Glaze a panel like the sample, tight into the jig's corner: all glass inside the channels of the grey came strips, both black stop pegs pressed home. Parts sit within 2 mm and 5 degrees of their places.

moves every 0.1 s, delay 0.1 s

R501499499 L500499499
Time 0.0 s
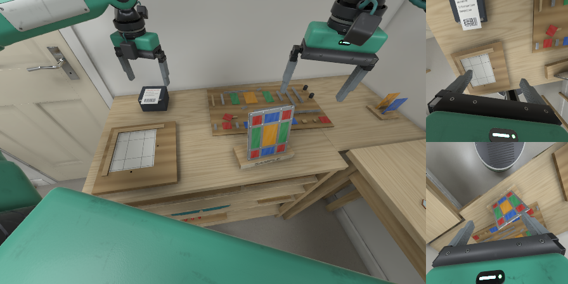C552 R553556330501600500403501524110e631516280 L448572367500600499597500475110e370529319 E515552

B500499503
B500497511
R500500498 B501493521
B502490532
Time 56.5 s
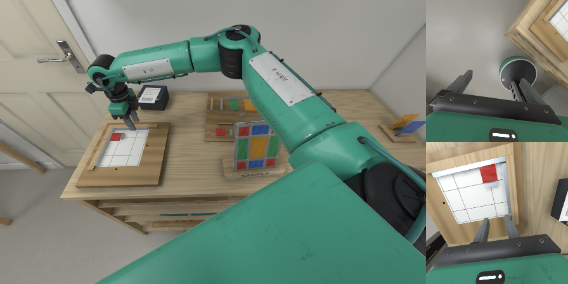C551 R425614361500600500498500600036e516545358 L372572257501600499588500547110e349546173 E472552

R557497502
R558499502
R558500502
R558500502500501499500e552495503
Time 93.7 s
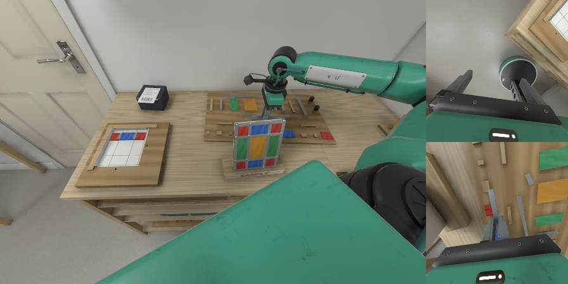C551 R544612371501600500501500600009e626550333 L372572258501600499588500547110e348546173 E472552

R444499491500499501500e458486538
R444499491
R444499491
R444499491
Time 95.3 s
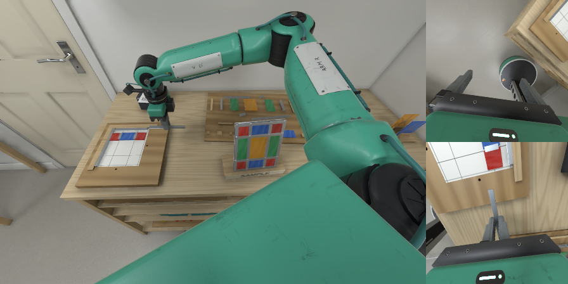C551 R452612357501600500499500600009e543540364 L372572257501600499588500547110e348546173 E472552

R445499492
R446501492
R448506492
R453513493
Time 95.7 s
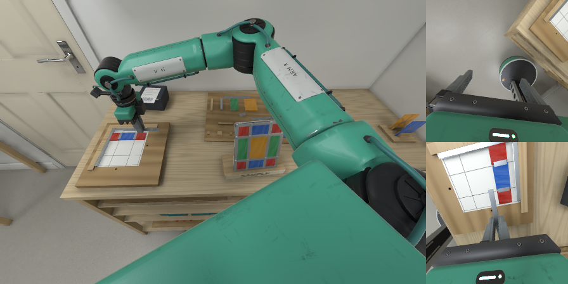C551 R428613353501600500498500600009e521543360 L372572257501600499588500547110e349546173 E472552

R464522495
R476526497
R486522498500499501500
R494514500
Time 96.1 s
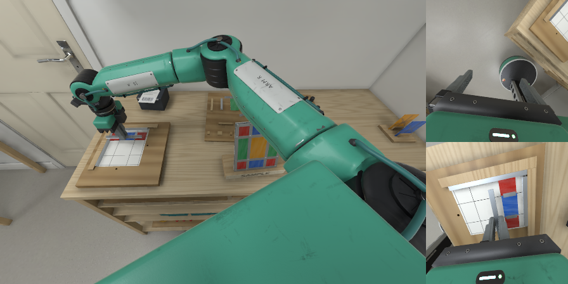C551 R412621350501600500498500600009e504550353 L372572257501600499588500547110e349546173 E472552

R499506500
R501501500
hold
hold
hold
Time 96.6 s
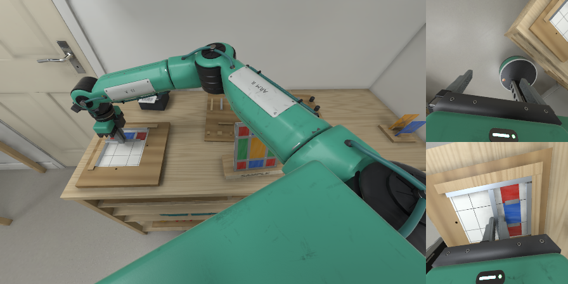C551 R410625350500600500497500600009e502552352 L372572257501600499588500547110e349546173 E472552

hold
R503499500
hold
R503499500
hold
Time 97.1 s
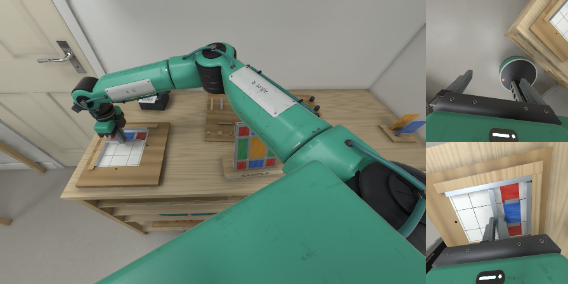C551 R410625350500600500497500600009e502552352 L372572257501600499588500547110e349546173 E472552

hold
hold
R501504499
R501508499
R501510499
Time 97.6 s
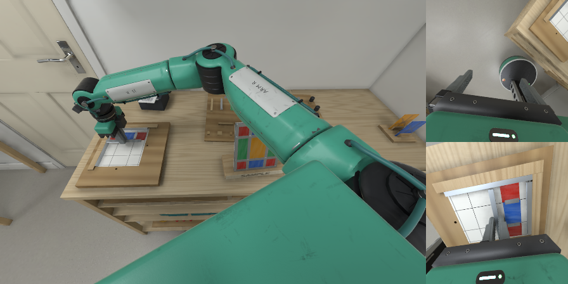C551 R410626350500600500497500600009e503553352 L372572257501600499588500547110e349546173 E472552

R501508500
R501506500
R502504500501499500500
R502502499
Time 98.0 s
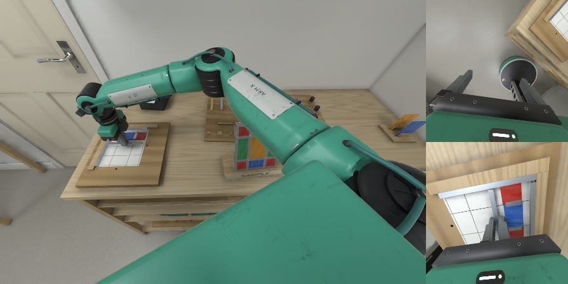C551 R410630350500600500497500600009e502555352 L372572257501600499588500547110e349546173 E472552

hold
hold
R501501499500500500510
R501501499500500500505
hold
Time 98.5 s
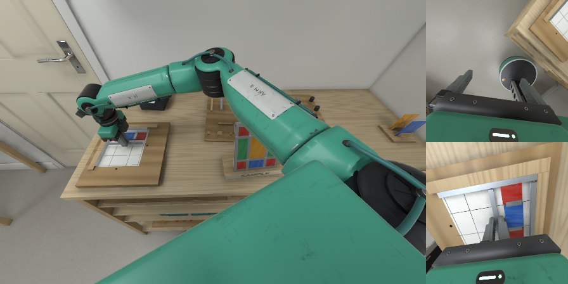C551 R410630350500600501496499600018e502555352 L372572257501600499588500547110e349546173 E472552

hold
R501498500
R501493499
R501489496
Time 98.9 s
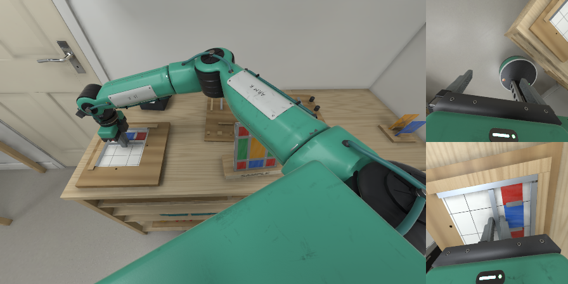C551 R410630350501600501496499600014e502555352 L372572257501600499588500547110e349546173 E472552

R502490488
R502495483e497494498
R502502485 Le500498500
R501506491
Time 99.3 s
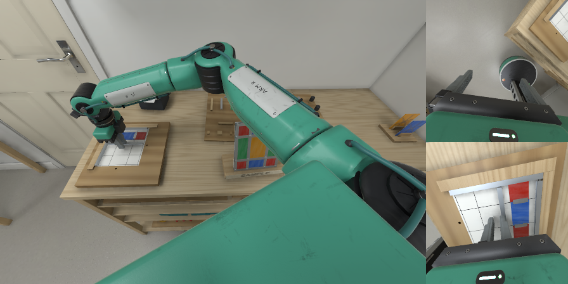C551 R410626346500600501496499600014e502551352 L372571257501600499588500547110e348545173 E472552

R501505498
R501505504
R501501509
R501500511
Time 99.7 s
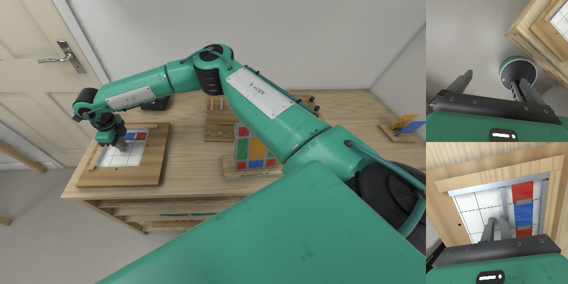C551 R410630346501600501496499600014e501553352 L372572257501600499588500547110e349545173 E472552

R501499513
R501499512
R501499511
R501499510
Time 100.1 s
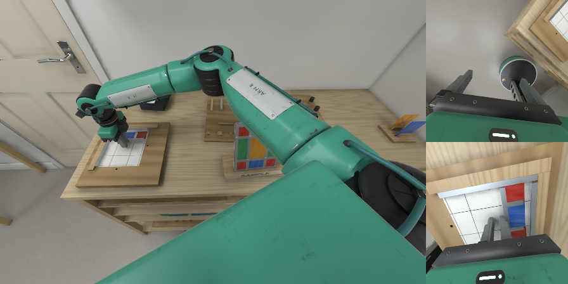C551 R410630351501600500496500600014e502554352 L372572257501600499588500547110e349545173 E472552

R501499508
R501499506
R502499503
R502499500
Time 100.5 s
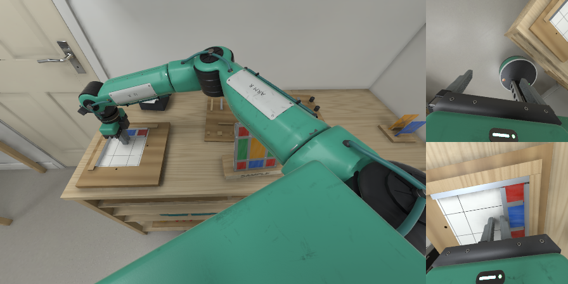C551 R410630354501600500496500600014e502554352 L372572257501600499588500547110e349545173 E472552

R501497497
R501495495
R501491495
R502487497
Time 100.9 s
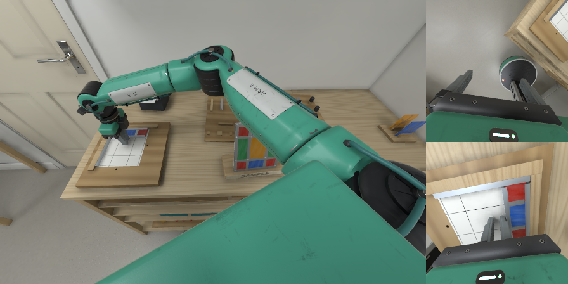C551 R410629353501600501496499600014e502554352 L372572257501600499588500547110e349545173 E472552

R502488498
R502491499
hold
hold
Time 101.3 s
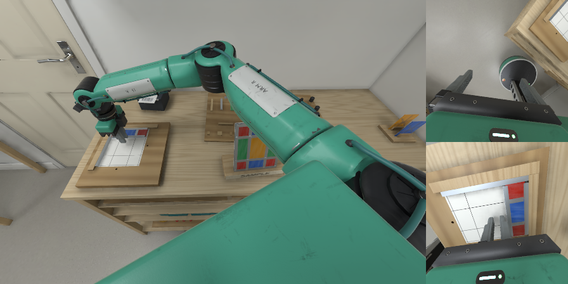C551 R410625352501600501496499600014e502551352 L372572257501600499588500547110e349545173 E472552

hold
R510492504500501500540
R520484510500501500540
R532476517500501501540
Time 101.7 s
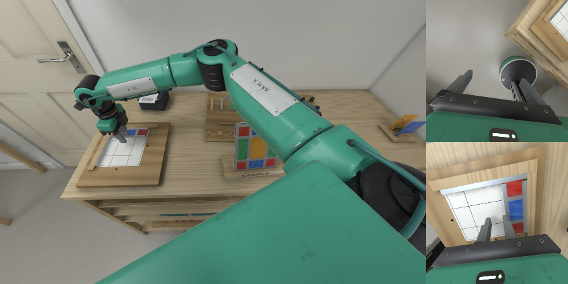C551 R413623354501600501497499600037e504551353 L372572257501600499588500547110e349545173 E472552

R540473520499501500540
R546477524500501500534
R548485524
R550492526
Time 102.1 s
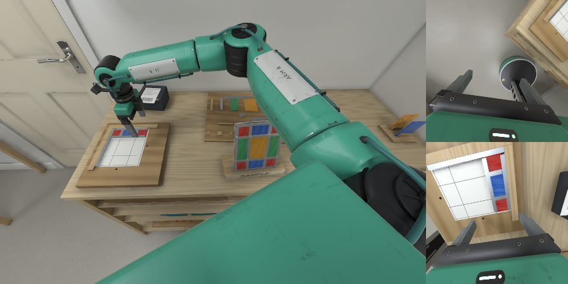C551 R429614363500600501498499600100e519544359 L372572257501600499588500547110e349545173 E472552

R551497526
R552499527499501500500
R551499527
R551499527
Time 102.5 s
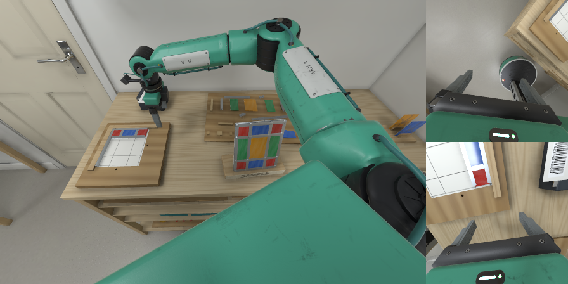C551 R450613374500600500499500600100e540543364 L372572257501600499588500547110e349545173 E472552

R551500526500501499500
R551499526
R551499526e540500497
R552499526500501500500e540498495
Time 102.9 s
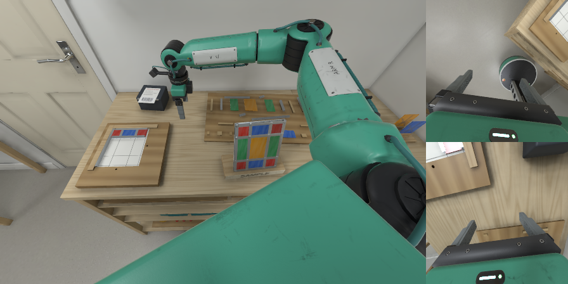C552 R470613385500600500500500600100e559544365 L372572257501600499588500547110e348546172 E472552

R552499527
R551500526
R551500526
R551500526500501499500
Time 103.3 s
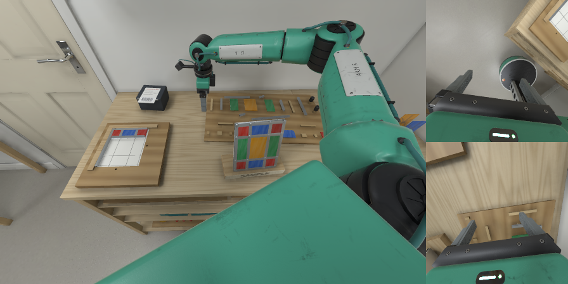C552 R494613398500600500501500600100e579544361 L372572257501600499588500547110e348546173 E472552

R551501527
R550506526501501500500e526504491
R548511525501501500500e522506492
R541513521e516507494
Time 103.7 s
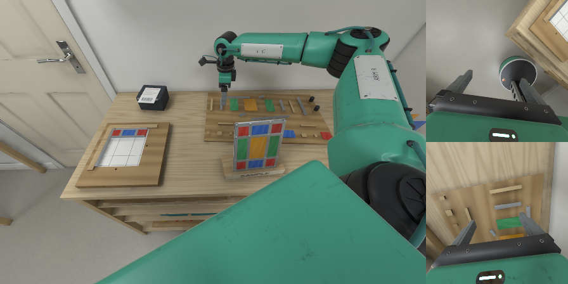C552 R512615408500600500502500600100e589546358 L372572257501600499588500547110e348545173 E472552

R534513517500501500500e511507496
R523509511500501500500
R514505506
R506502502
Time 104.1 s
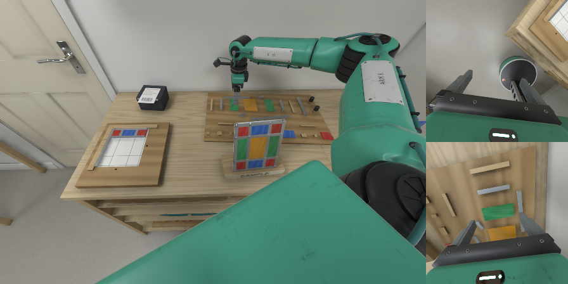C552 R524620415500600500503500600100e595548356 L372572257501600499588500547110e348545172 E472552

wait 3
R501499499
hold
R500499499
hold
hold
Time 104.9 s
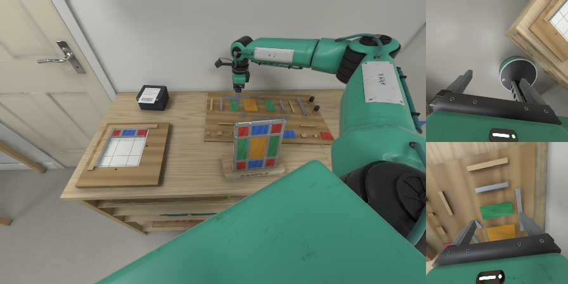C552 R525620415500600500503500600100e596549355 L372572257501600499588500547110e348546173 E472552

hold
R499508499
R498518499
R498522499
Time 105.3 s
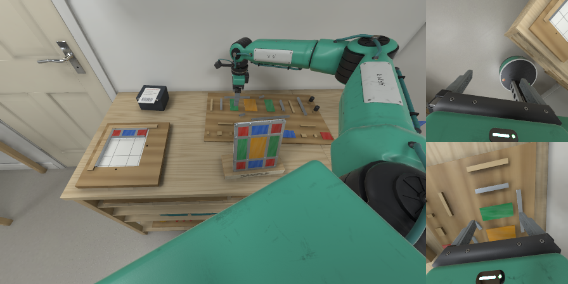C551 R524623415500600500503500600100e595549356 L372572257501600499588500547110e348546173 E472552

R499520499500499500500
R500516498
R500511499
R500505499
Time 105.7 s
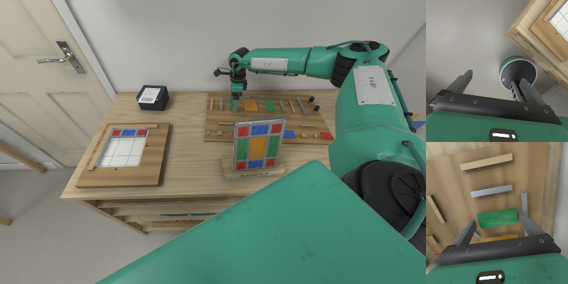C552 R524631415500600500502500600100e594553356 L372572257501600499588500547110e348546173 E472552

hold
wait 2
R501499500500500500482
hold
hold
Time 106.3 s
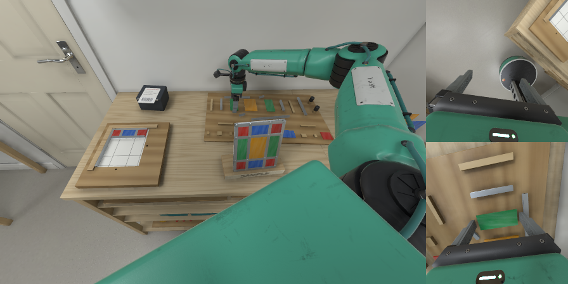C552 R524632415500600500502500600092e593553357 L372572257501600499588500547110e348546173 E472552

hold
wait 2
R500489499500500500490
R499478498
R493472495
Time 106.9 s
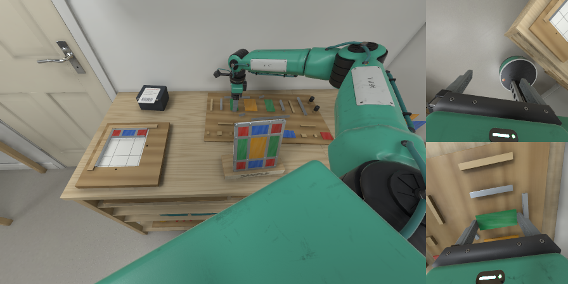C552 R524631415500600500502500600089e594553356 L372572257501600499588500547110e348546172 E472552

R486473491
R475472485e489487504
R466474480e483485506
R459479476
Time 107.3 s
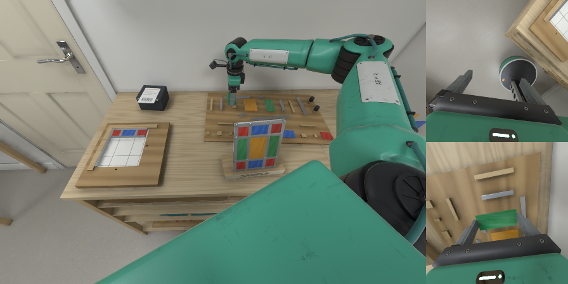C552 R518619412500600500502500600089e592548357 L372572257501600499588500547110e348545173 E472552

R455485474500499500500
R453492473
R453497473
R453500472500499501500
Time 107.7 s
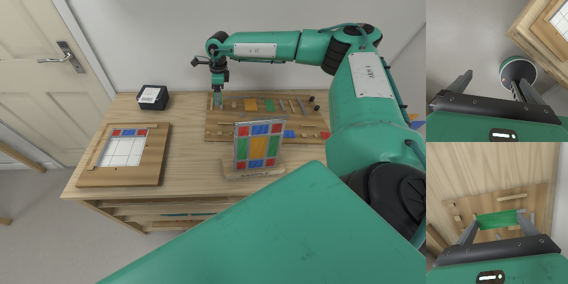C552 R497613400501600500502500600089e580544361 L372571257501600499588500547110e348545173 E472552

R453499472e466497508
R453499472e463495507
R453499472
R453499472
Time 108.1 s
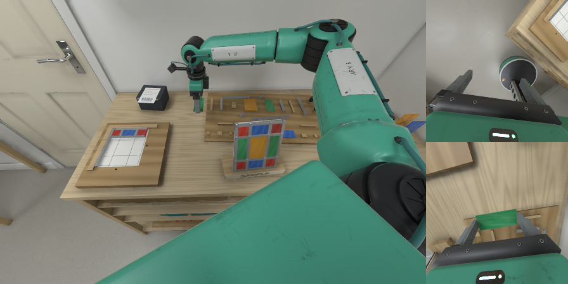C552 R480613390500600500501500600089e569543363 L372572257501600499588500547110e348545173 E472552

R453499473500499500500
R454499473
R454499472
R454499472
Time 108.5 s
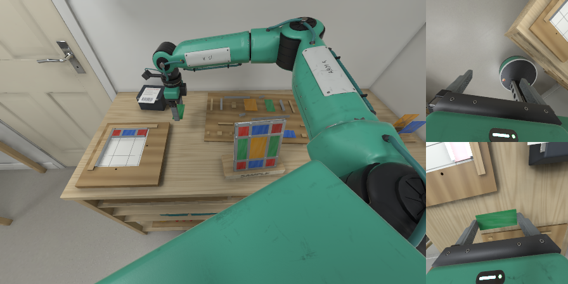C552 R460613379501600500500500600089e552543365 L372572257501600499588500547110e348545173 E472552

R453499473500499501500e454500495
R454499473e453498492
R454499473
R454499473
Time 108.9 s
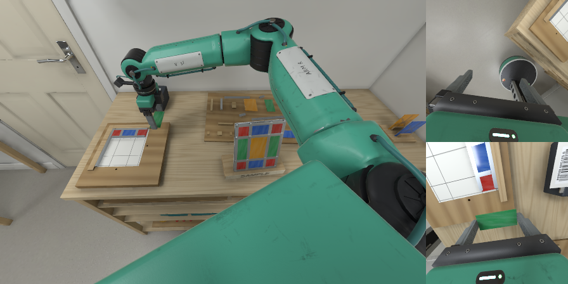C551 R440613367501600500499500600089e533542363 L372572257501600499588500547110e349545173 E472552

R453499473
R454501473500499501500
R455504473
R458512474
